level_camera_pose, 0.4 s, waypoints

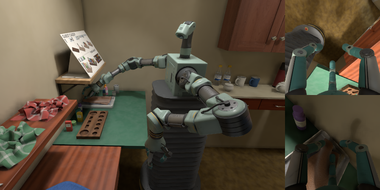R -484 624 1266, -74 63 -22, -34 -7 94, 45, tips 0 -30 147, 26 16 147, -27 16 147. L 76 607 554, 0 100 0, -44 0 -90, 60, tips 0 38 146, 33 -19 146, -33 -19 146. Base. Camera 1511, 2 43 90, 100 -4 0
R379656566426563478466493594045t500500500i500500500m500500500 L519652389500600500456500410060t500500500i500500500m500500500 B500500500

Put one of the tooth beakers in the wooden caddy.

R408647565434575493448461576045i501501500m501500500
